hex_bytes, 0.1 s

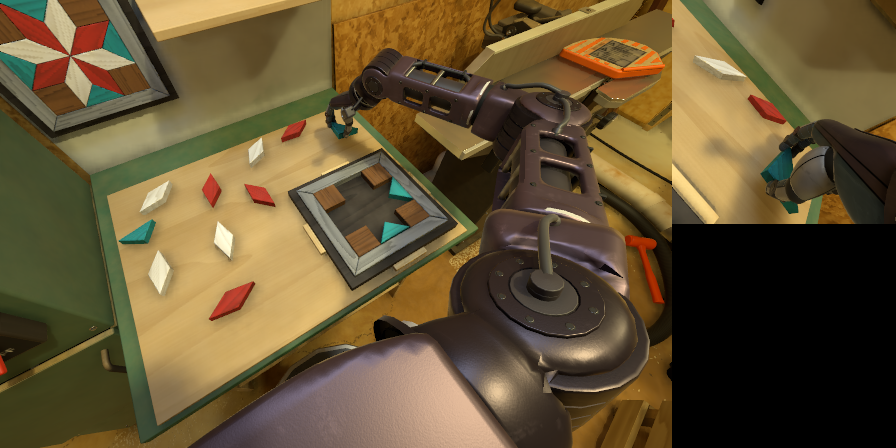R 13 449 550, 0 100 1, -65 0 76, 39, tips 12 25 106, 21 76 105, 4 77 105, -8 34 56, -18 33 50. Base. Head -32 58. Camera 525, 0 85 53, 100 0 0

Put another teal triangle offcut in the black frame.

8D57247FD8037FC608B38800800800800800800800800800800800800800800800800800800800800
